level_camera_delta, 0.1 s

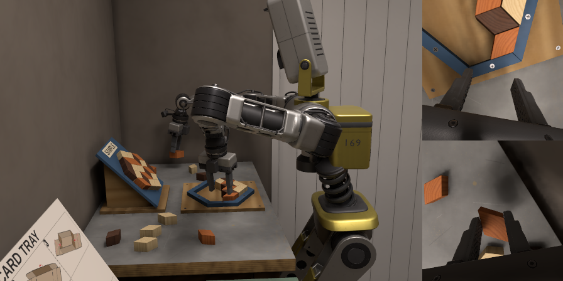R -164 449 1787, -20 98 7, 34 0 94, 31. L 20 462 1303, 8 98 15, 87 0 -50, 54. Base. Camera 538, -1 23 97, 100 2 0

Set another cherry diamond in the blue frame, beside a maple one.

R521491461500494500497 L468496459497503502500 B500500500
